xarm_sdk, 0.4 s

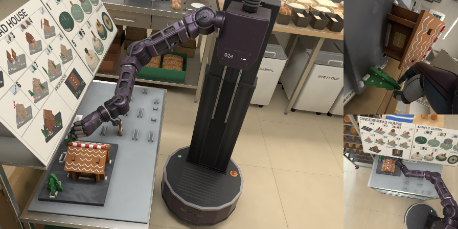R 600 -487 104, 27 -89 -36, 96 28 4, 9, tips 13 24 104, 13 55 105, 6 37 58, -9 35 51, -19 33 46. Base. Camera 1240 22 855, -75 -18 -63, -31 94 11
arm.set_servo_cartesian([600.4, -487.4, 104.3, 173.5, 68.5, 100.0])
arm.set_gripper_position(95)
arm.move_thumb(12.7, 24.1, 104.0)
arm.move_index(12.5, 54.9, 105.4)
arm.move_middle(5.6, 36.5, 58.5)
arm.move_ring(-8.7, 34.7, 51.4)
arm.move_little(-18.6, 33.5, 46.3)
base.move(0.0, 0.0, 0.0)

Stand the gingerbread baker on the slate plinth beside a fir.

arm.set_servo_cartesian([596.6, -462.8, 124.2, 173.8, 65.4, 108.1])
arm.set_gripper_position(172)
arm.move_thumb(12.7, 19.1, 105.0)
arm.move_index(12.5, 59.9, 105.4)
arm.move_middle(5.5, 36.5, 60.5)
arm.move_ring(-8.7, 34.4, 54.5)
arm.move_little(-17.5, 33.2, 47.3)
base.move(0.0, -0.2, 0.0)
